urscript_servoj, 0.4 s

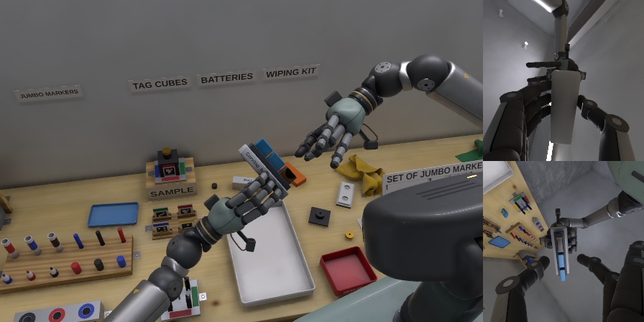R joints 98 62 -71 112 -51 51 30, 452 -92 502, -14 88 -46, -77 19 61, 43, tips 0 -32 145, 23 101 131, 0 29 147, -23 101 130. L joints 49 54 -75 121 24 34 24, 449 0 453, 5 -86 51, 78 -29 -55, 33, tips 0 27 144, 23 -24 146, 0 -24 147, -23 -24 146. Torso joints 775. Base. Camera -29 289 1071, 64 -30 -71, -42 -91 1
servoj([1.7160, 1.0867, -1.2324, 1.9591, -0.8894, 0.8960, 0.5175]) # right
rq_move(167) # right
set_thumb([0.000, -0.032, 0.145]) # right
set_index([0.023, 0.101, 0.131]) # right
set_middle([0.000, 0.029, 0.147]) # right
set_ring([-0.023, 0.101, 0.130]) # right
servoj([0.8591, 0.9507, -1.3055, 2.1130, 0.4148, 0.5981, 0.4109]) # left
rq_move(187) # left
set_thumb([0.000, 0.027, 0.144]) # left
set_index([0.023, -0.024, 0.146]) # left
set_middle([0.000, -0.024, 0.147]) # left
set_ring([-0.023, -0.024, 0.146]) # left
set_torso([0.775])
set_base([0.000, 0.000, 0.0000])

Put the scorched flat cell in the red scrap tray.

servoj([1.7163, 1.0975, -1.2287, 1.9676, -0.8887, 0.9001, 0.5192]) # right
set_index([0.023, 0.104, 0.128]) # right
set_middle([0.000, 0.030, 0.147]) # right
set_ring([-0.023, 0.103, 0.129]) # right
servoj([0.8625, 0.9492, -1.3073, 2.1220, 0.4106, 0.5910, 0.4035]) # left
rq_move(218) # left
set_thumb([0.000, -0.006, 0.130]) # left
set_index([0.023, -0.005, 0.140]) # left
set_middle([0.000, -0.004, 0.140]) # left
set_ring([-0.023, -0.003, 0.139]) # left
set_base([0.001, 0.001, -0.0002])
